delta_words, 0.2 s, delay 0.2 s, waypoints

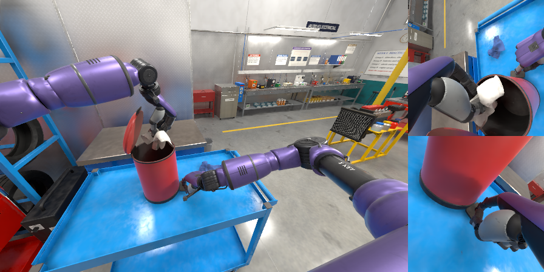R -71 794 599, -4 100 4, -46 -6 89, 0, tips 57 136 165, 50 193 212, 9 70 112, -17 65 103, -38 66 96. L -265 370 685, -43 90 -5, -59 -32 -74, 4, tips 27 -64 217, 37 -95 220, 7 -93 219, -22 -92 213, -49 -95 191. Camera 1754, 0 49 87, 100 0 0

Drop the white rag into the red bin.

R right 3 down 8 near 2 tipnear 2 tipright 2t500500500i500495502m500500500r500500500l501499501 L right 1 ccw 1 open 34t499514501i500481500m500479500r500478499l500477500
